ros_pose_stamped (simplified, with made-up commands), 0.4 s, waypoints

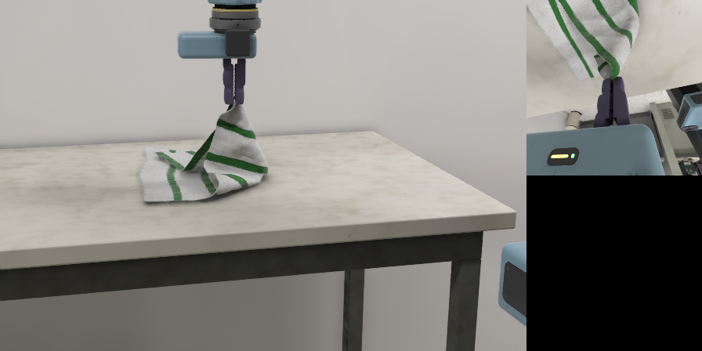R 525 439 983, 0 1 -100, -13 -99 -1, 2. Camera -650 718 1188, 93 -25 -26, -26 -97 1
pose: {position: {x: 0.5246, y: 0.4388, z: 0.9829}, orientation: {x: -0.998, y: 0.067, z: -0.001, w: 0.004}}
gripper: {position: 0.0019}

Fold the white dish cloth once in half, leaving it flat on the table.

pose: {position: {x: 0.5166, y: 0.4525, z: 0.9645}, orientation: {x: -0.998, y: 0.067, z: -0.001, w: 0.003}}
gripper: {position: 0.0000}
